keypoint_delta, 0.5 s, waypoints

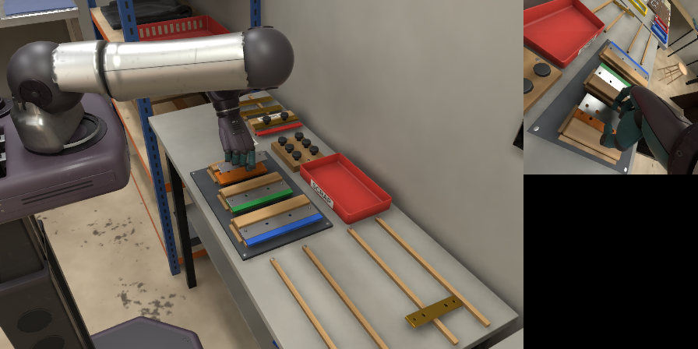R -51 652 893, -7 98 17, 44 18 -88, 17, tips 17 24 107, 18 68 107, 7 44 65, -10 41 58, -22 42 52. Base. Camera 1552, 0 61 79, 100 0 0

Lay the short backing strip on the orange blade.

R491519508502500496498498504t500501499i500496499m500500500r500500500l501499501
